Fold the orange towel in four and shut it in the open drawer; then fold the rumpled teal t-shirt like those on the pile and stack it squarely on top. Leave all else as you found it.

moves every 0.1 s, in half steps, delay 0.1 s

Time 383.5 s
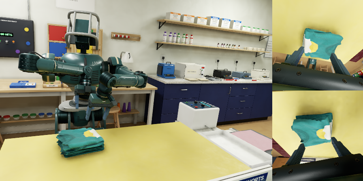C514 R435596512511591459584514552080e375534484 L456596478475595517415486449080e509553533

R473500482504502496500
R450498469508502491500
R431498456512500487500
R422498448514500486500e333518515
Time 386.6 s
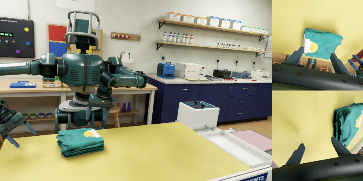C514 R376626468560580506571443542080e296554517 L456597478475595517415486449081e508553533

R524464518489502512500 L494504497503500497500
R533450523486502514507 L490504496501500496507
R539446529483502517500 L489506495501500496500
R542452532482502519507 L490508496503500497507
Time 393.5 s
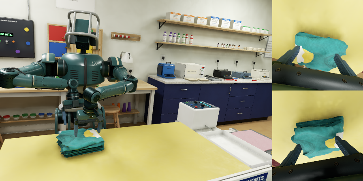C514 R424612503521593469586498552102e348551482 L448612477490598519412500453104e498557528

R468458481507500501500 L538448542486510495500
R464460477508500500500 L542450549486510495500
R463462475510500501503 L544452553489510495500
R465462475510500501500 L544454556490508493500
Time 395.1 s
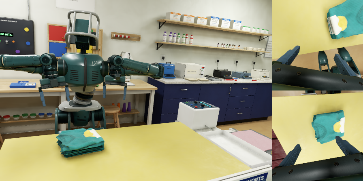C514 R405582487521597491585487551105e319539494 L474581527500600500400500505104e537542564

L505498515
hold
R500500500 L500500500500500500500
hold
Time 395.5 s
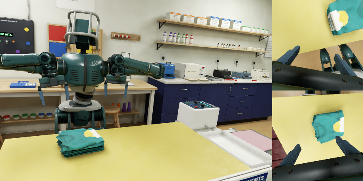C514 R405581487521597492585486551105e319538495 L475581529500600501400500508104e538542565

hold
hold
hold
hold
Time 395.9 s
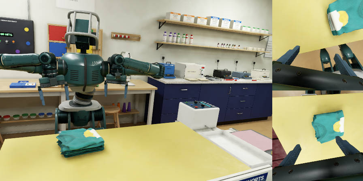C514 R405581487521597492585486551105e319538495 L475581529500600501400500508104e538542565

hold
hold
hold
hold
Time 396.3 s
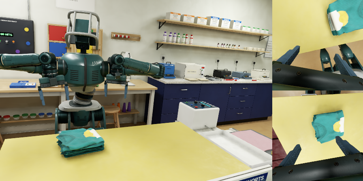C514 R405581487521597492585486551105e319538495 L475581529500600501400500508104e538542565

done
